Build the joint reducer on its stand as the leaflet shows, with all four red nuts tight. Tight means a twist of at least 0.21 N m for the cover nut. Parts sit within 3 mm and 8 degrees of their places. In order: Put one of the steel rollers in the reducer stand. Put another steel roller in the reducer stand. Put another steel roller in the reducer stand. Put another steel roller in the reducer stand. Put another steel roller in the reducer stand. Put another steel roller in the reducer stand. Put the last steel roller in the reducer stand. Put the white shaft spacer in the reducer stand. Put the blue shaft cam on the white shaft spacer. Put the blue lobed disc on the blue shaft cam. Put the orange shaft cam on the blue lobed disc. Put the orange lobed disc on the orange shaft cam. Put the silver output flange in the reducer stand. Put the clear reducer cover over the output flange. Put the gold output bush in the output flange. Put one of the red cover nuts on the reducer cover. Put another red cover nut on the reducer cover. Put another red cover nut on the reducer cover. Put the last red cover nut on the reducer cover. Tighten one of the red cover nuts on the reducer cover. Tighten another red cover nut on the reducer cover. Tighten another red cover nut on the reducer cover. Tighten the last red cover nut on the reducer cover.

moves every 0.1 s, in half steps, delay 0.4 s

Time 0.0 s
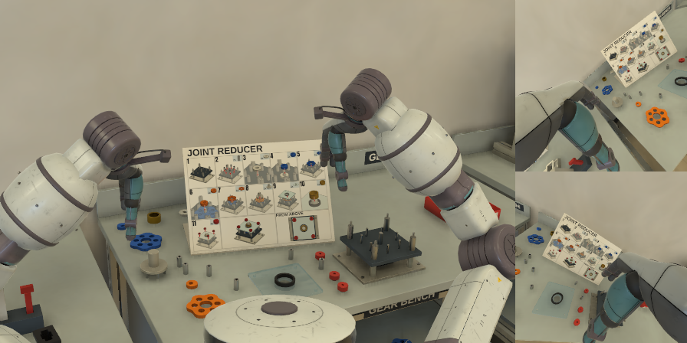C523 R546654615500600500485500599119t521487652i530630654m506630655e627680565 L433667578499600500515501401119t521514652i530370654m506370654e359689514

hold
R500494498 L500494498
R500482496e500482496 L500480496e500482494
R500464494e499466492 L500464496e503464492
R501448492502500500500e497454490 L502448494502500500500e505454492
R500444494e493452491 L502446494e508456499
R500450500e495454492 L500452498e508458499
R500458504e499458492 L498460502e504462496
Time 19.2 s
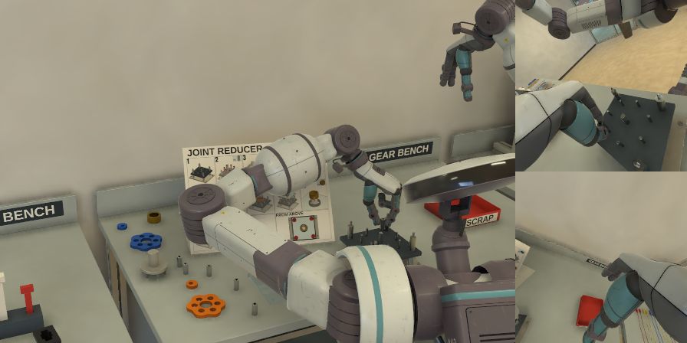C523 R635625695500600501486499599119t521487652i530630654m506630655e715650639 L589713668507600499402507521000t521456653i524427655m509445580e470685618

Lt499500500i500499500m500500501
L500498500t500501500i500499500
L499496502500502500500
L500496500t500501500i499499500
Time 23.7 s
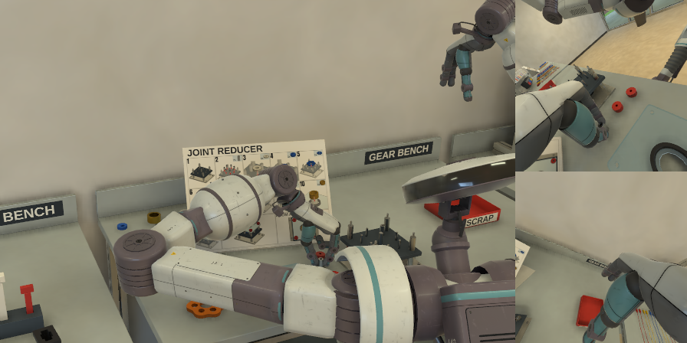C523 R635625695500600501486499599119t521487652i530630654m506630655e715650639 L546732646504600499400504503000t521458653i524430655m509446587e438693574

L523398513500516500500e524464552
L543392525500522500500e542460583
L569404542499524502500m500499498
L589430554499526502500
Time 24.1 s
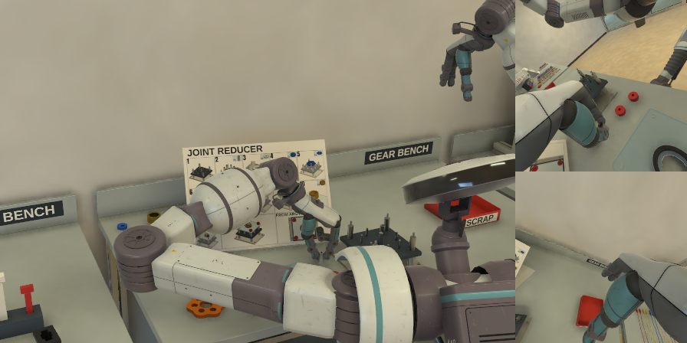C523 R635625695501600501486499599119t521487652i530630654m506630655e715650639 L546720647505600500400505506000t521458653i524430655m509446583e439688576

L605458564501526503500e592474627
L607486563502524501500e595480615
L588520552500518500500e578500587
L560546536500512500500e550516553
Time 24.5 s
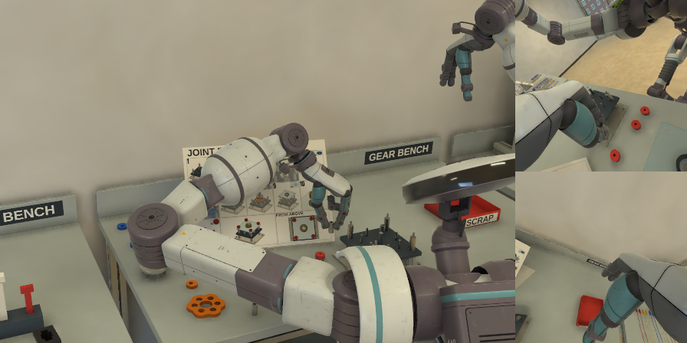C523 R635625695501600501486499599119t521487652i530630654m506630655e715650639 L559701654504600499403504523001t521458653i524430655m509445581e451681596

L529550518503506499500
L508540506503502499500
L500524500
hold
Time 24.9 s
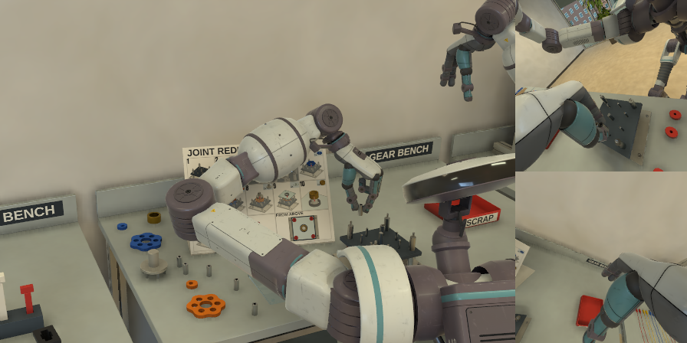C523 R636625695500600501486499599119t521487652i530630654m506630655e715650639 L576702664503600498407503535001t521458653i524430655m509444580e467680615

L500504500
L500504500
hold
hold
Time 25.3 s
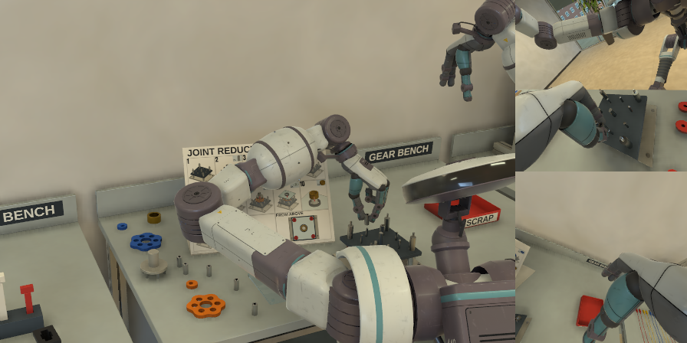C523 R635625695501600501486499599119t521487652i530630654m506630655e715650639 L578709666503600499407503537001t521458653i524430655m509444580e468683616

hold
hold
L503502499
L504506497
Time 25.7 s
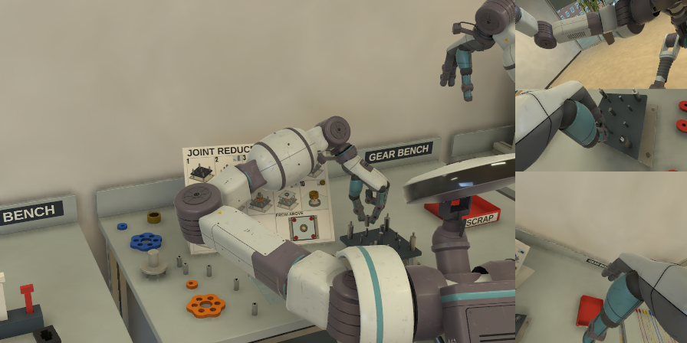C523 R635625695500600501486499599119t521487652i530630654m506630655e715650639 L578709666503600499407503537001t521458653i524430655m509444580e467683616

L503508499
L500506500498500499500
L500504500
L500504500
L500506500
L500506500
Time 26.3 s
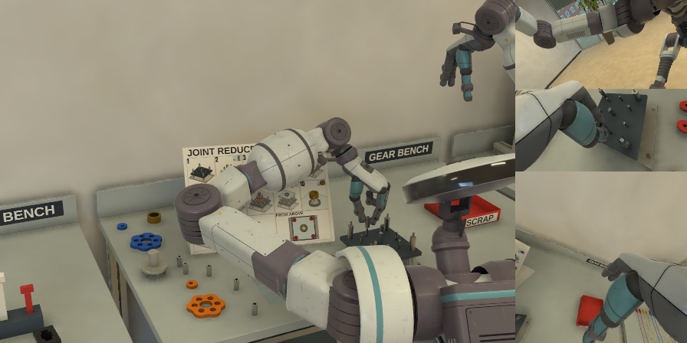C523 R635625695500600501486499599119t521487652i530630654m506630655e715650639 L578710666503600499407504537001t521458653i524430655m509444580e467684616

L500506500t503493498i501506498
hold
L500504500
hold
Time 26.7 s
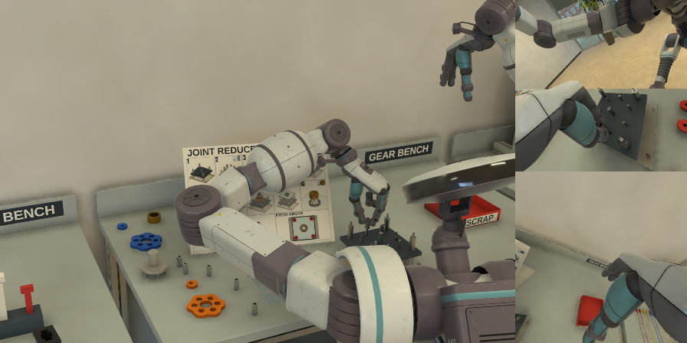C523 R635625695500600501486499599119t521487652i530630654m506630655e715650639 L578711666504600498407504537001t521458653i524430655m509444580e467685616

hold
hold
L500510500t501490497i501509497
L500522500501500498500i501510497m500500499
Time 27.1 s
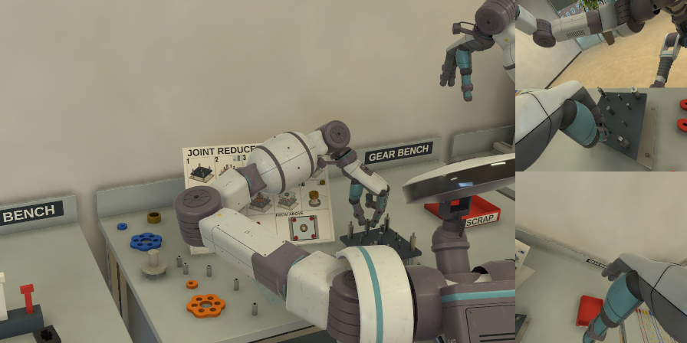C523 R635625695500600501486499599119t521487652i530630654m506630655e715650639 L578712666504600498407504537001t522458653i524429655m509444580e467686616

L498526499e495508496
L498520499t501492498i501508498
L500510500t501498499i501503499
L500504500500498500500t500501500i500500499m500500501
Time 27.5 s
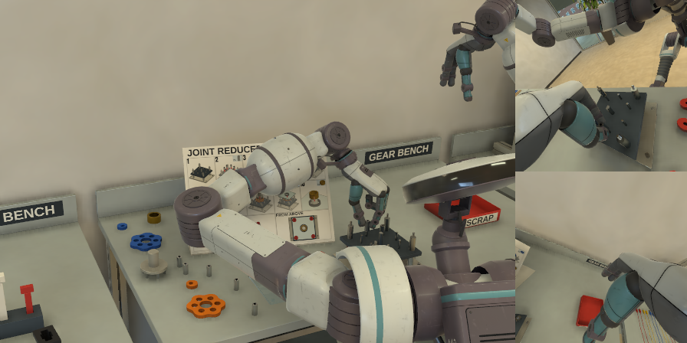C523 R635625695500600501486499599119t521487652i530630654m506630655e715650639 L579714666504600498407504537000t522458653i524429655m509444580e467687616

Li500499500
L500496500500500500500t501501500
L500494500i500499500
L500490500t501503500i500498499
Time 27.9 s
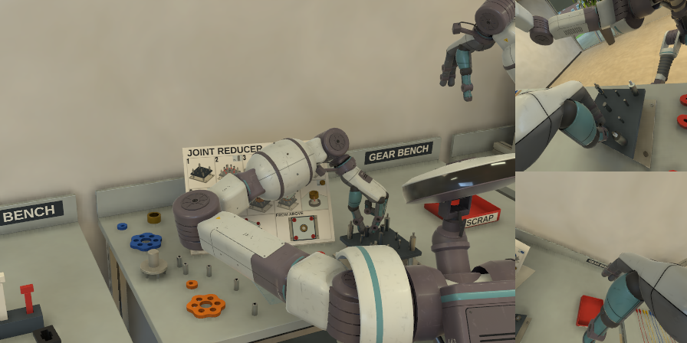C523 R635625695500600501486499599119t521487652i530630654m506630655e715650639 L578717666504600498407505537002t521459653i524429655m509444580e466688615

L500474500t500506500i499492499m500500502
L496456498t500507500i499491500
L480440490500496500500t499504500m500502506e484472483
L457434479500488500500t499500500m500501505e466464464
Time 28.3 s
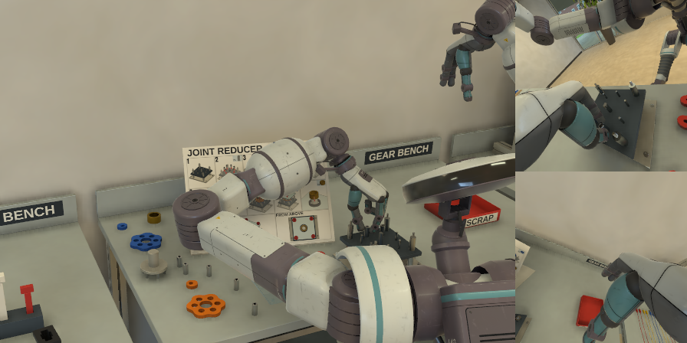C523 R635625695501600501486499599119t521487652i530630654m506630655e715650639 L578716666504600498407505537006t522461653i524426655m509444581e466687615

L424442463500482500500m500500503e439474433
L400462449500478500500m500500503e421490406
L385484444500474500500m500500503e412500384
L381496442498472499500e413508371
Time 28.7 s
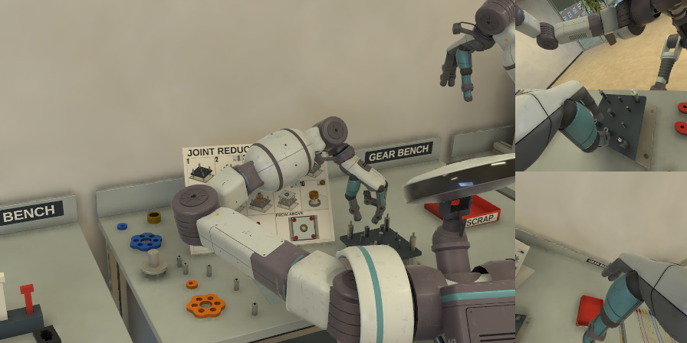C523 R636625695500600501486499599119t521487652i530630654m506630655e715650639 L574705664504600499406504533014t522466653i523418655m509446586e463682612

L383502443498470499500m500500503e424508368
L384504442497468501500e433510363
L384502442499468502500m499500503e441508356
L384502442499468502500e451512354
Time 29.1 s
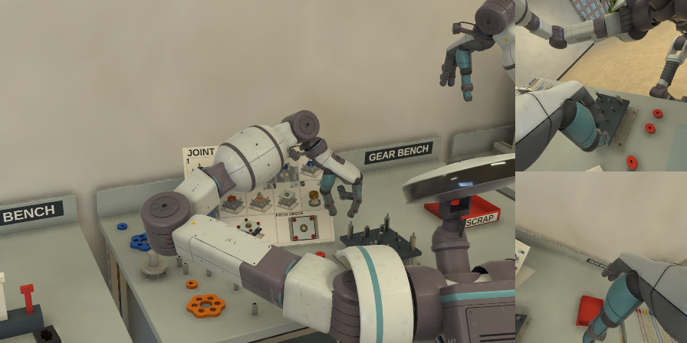C523 R635625695500600501486499599119t521487652i530630654m506630655e715650639 L552700653505600500401505516013t521465653i523418655m509446589e446681589

L383500443497468501500e461508355
L383504443497468501500
L383506443497468501500
L385508444499470502500
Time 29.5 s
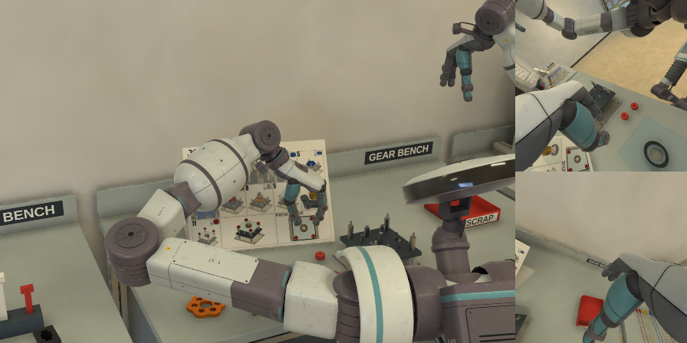C523 R635625695500600501486499599119t521487652i530630654m506630655e715650639 L528701641505600502400505492013t521465653i523418655m508446592e434683559

L387522445499472502500
L396540448499474502500
L422564460499478502500
L450578476499482502500
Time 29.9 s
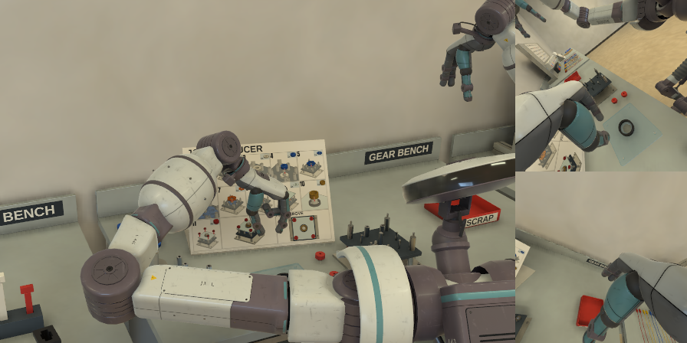C523 R635625695500600501486499599119t521487652i530630654m506630655e715650639 L501702628504600502406505468013t521465653i523418655m508446593e430685529

L477576489499490502500e507508454
L493560497500496500500
L499532502500498500500
L498512499
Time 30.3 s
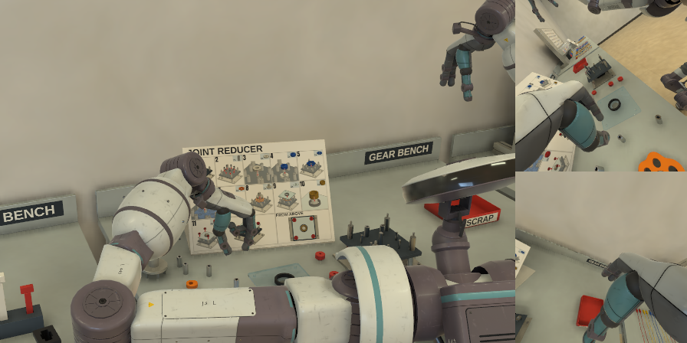C523 R635625694500600501486499599119t521487652i530630654m506630655e715650639 L487716620504600502411504454013t521465653i523418655m508446593e432686507

hold
hold
hold
hold
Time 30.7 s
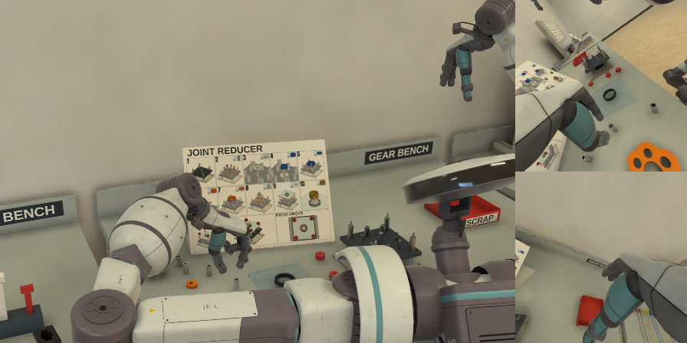C523 R635625695500600501486499599119t521487652i530630654m506630655e715650639 L486722620504600502412505453013t521465653i523418655m508446593e432687504

L509512500
L517526497
L518538495
L511542496t500499500i500502500
L505536498t500496500i500505500
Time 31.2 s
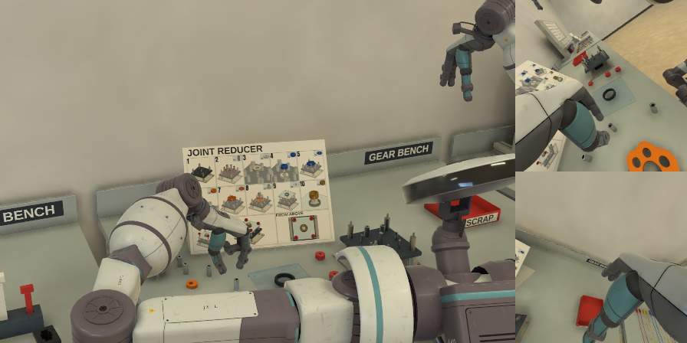C523 R635625695501600501486499599119t521487652i530630654m506630655e715650639 L487723620504600502412504453013t521465653i523418655m508446593e432687504

L503528499i500506500
Lt500496500i500506500
L500504500t500496500i501506500
Li501506500
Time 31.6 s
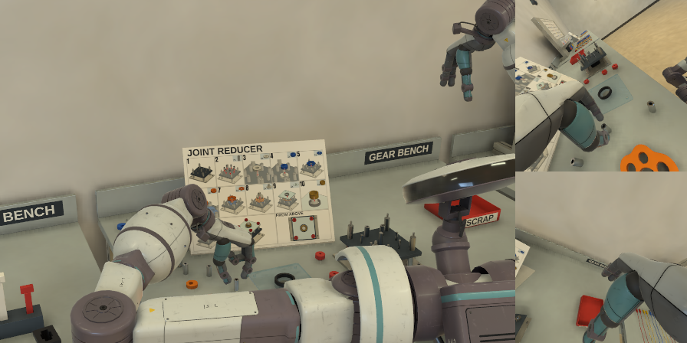C523 R635625695500600501486499599119t521487652i530630654m506630655e715650639 L489731619504600502412504453011t521464653i523420655m508446593e433687502

Lt500496500i501506500
Lt500499500i500502499
Lt501496499i501505498m501500498
Lt501495498i501506497m501501496
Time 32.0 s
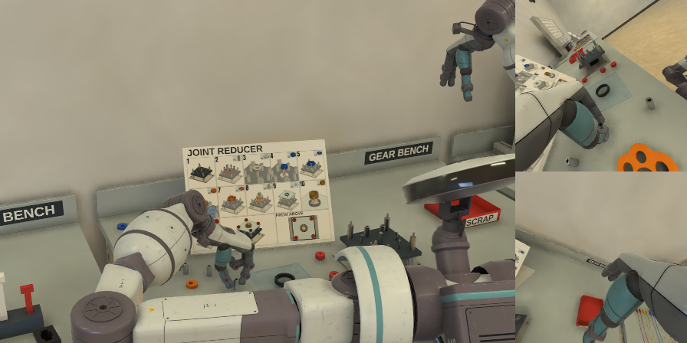C523 R635625695500600501486499599119t521487652i530630654m506630655e715650639 L489732619504600502412505453002t521459653i524427656m508446593e433687502

Lt501493498i501507498
L500498500m500500496
L500484500i501506499m500500496
L502464501m500500496
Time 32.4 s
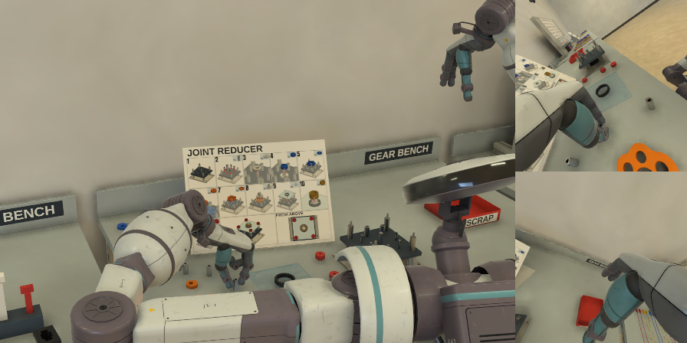C523 R635625695500600501486499599119t521487652i530630654m506630655e715650639 L489732619504600502412505453001t522459653i524429655m509446591e433687502

L504440502500502500500m500500496
L508422502500504500500
L524406510500506500500m500499497
L547400518500508500500
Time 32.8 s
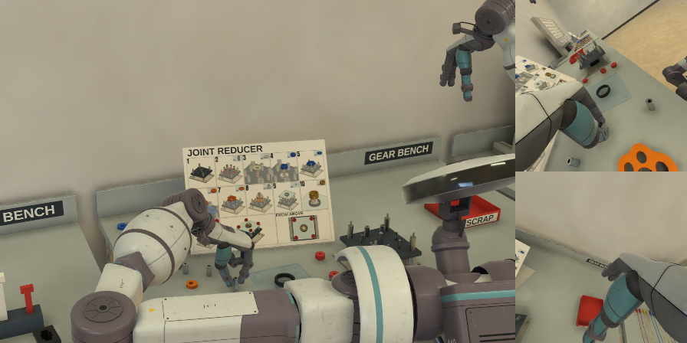C523 R635625695501600501486499599119t521487652i530630654m506630655e715650639 L489729619504600502412505453001t522459653i524429655m509446586e433687502

L574414531500508500500
L597438538500510500500
L614464544498510499500e494492622
L620480547500510500500e500488624
